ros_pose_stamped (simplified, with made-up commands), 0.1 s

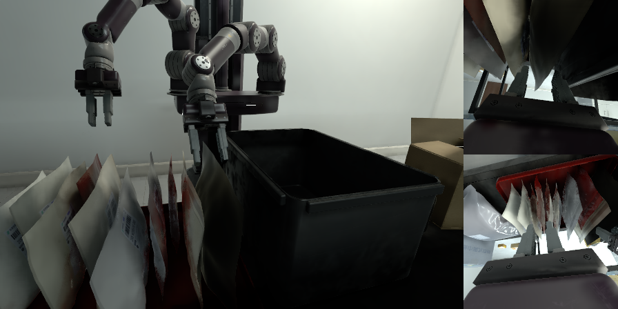R 417 -422 276, 51 1 -86, -1 100 0, 24. L 590 -181 221, 63 2 -78, -1 100 1, 48. Camera 1060 -272 394, -91 27 -32, 27 96 3
right_pose: {position: {x: 0.4175, y: -0.4225, z: 0.2756}, orientation: {x: -0.007, y: 0.965, z: 0.001, w: 0.263}}
right_gripper: {position: 0.0238}
left_pose: {position: {x: 0.5901, y: -0.1811, z: 0.2211}, orientation: {x: -0.003, y: 0.942, z: 0.008, w: 0.335}}
left_gripper: {position: 0.0480}

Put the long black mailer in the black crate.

left_pose: {position: {x: 0.6096, y: -0.1812, z: 0.1991}, orientation: {x: -0.003, y: 0.941, z: 0.006, w: 0.338}}
